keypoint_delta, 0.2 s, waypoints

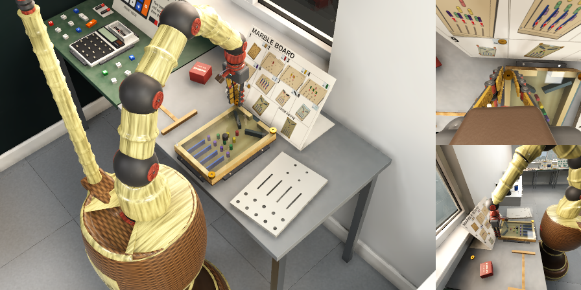R -1 1431 1409, 0 100 1, 71 0 -70, 23. Camera 1499, -4 77 64, 100 5 0

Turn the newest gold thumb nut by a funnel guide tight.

R501500500519500506478501495
